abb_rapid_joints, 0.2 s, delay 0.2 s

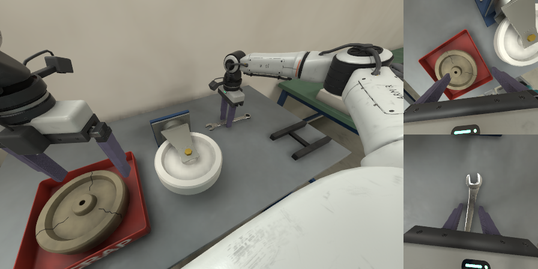R joints 97 51 -108 73 -82 80 -62, 543 -385 14, 0 1 -100, 99 -13 0, 48. L joints 103 30 -83 107 -75 100 -125, 397 93 168, 0 0 -100, -41 -91 0, 128. Torso joints 330. Base. Head -29 46. Camera 141 -39 451, 62 -33 -71, -48 -88 0
T_ROB_R: MoveAbsJ [97.0,51.0,-107.9,72.6,-81.6,79.5,-62.4], vmax, fine, tool0;
T_ROB_R: g_MoveTo 48.1;
T_ROB_L: MoveAbsJ [103.3,29.7,-82.8,106.5,-74.9,99.8,-125.2], vmax, fine, tool0;
T_ROB_L: g_MoveTo 128.0;
Set_torso [330.2];
Set_base [0.0,0.0,0.0];
Set_head [-28.5,45.5];

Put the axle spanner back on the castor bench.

T_ROB_R: MoveAbsJ [98.2,51.2,-107.5,73.0,-81.4,81.0,-62.2], vmax, fine, tool0;
T_ROB_R: g_MoveTo 48.0;
Set_base [0.0,0.1,0.0];
